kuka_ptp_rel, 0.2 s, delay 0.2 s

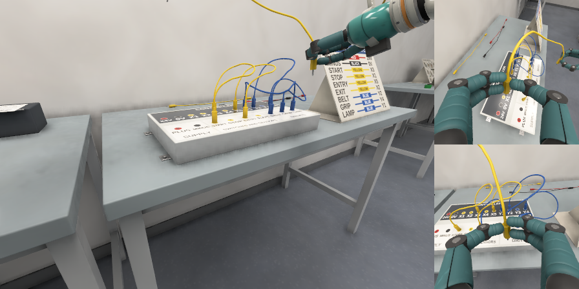R joints 99 86 -84 108 39 -15 152, 665 -223 1002, 80 46 -39, 49 -87 -1, 5, tips 0 -13 130, 12 8 130, -12 12 131. L joints 126 65 -86 78 114 -42 85, 706 102 1151, 58 -57 -58, -69 -73 2, 6, tips 0 13 130, 12 -8 131, -12 -11 132. Torso joints 416. Base. Head 0 23. Camera 193 0 983, 92 0 -39, 0 -100 0

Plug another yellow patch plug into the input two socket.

R: PTP_REL {A1 -11.22, A2 -5.33, A3 9.03, A4 1.91, A5 -12.39, A6 -4.16, A7 5.02}
R: GRIP(0.0)
L: PTP_REL {A1 -2.10, A2 -1.75, A3 -0.41, A4 -0.10, A5 -2.33, A6 5.20, A7 1.73}
L: GRIP(0.0)
